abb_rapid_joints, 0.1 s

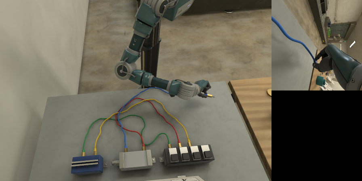R joints -1 41 -14 107 -92 64 58, 437 -127 74, 60 34 -72, -48 88 2, 0, tips 15 36 125, 16 58 126, 6 45 63, -10 43 55, -22 42 51. Torso joints 843. Base. Camera 535 -727 910, -40 35 -85, 70 71 -4
MoveAbsJ [-0.7,41.0,-14.4,107.1,-92.3,63.6,57.8], vmax, fine, tool0;
g_MoveTo 0.5;
Set_thumb [14.7,36.0,124.5];
Set_index [15.8,57.7,126.2];
Set_middle [6.4,45.3,62.6];
Set_ring [-9.8,42.7,55.4];
Set_little [-21.7,41.8,50.6];
Set_torso [842.7];
Set_base [0.0,0.0,0.0];

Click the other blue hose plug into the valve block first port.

MoveAbsJ [-4.9,41.7,-10.6,108.8,-95.1,57.6,63.4], vmax, fine, tool0;
Set_thumb [16.7,47.0,120.5];
Set_index [17.1,46.4,122.9];
Set_middle [6.3,45.3,62.6];
Set_ring [-10.0,42.2,55.9];
Set_little [-21.3,41.8,50.5];
Set_base [-0.2,0.1,0.0];
